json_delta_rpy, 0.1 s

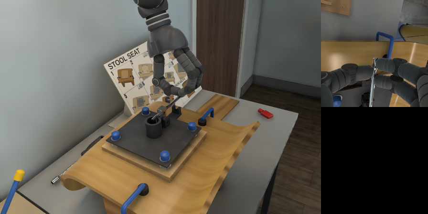R 384 -697 259, -18 36 -91, -62 68 39, 2, tips 0 -14 159, 15 11 160, -15 10 160. Base. Camera 601 -107 625, -21 -81 -54, -95 29 -7

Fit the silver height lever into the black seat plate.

{"arm": {"position": {"x": -0.3, "y": -0.3, "z": 1.4}, "rotation": {"roll": 1.8, "pitch": 2.1, "yaw": 0.2}, "grip": 0.00, "index": {"index_x": 0.0, "index_y": -1.0, "index_z": -1.0}}}
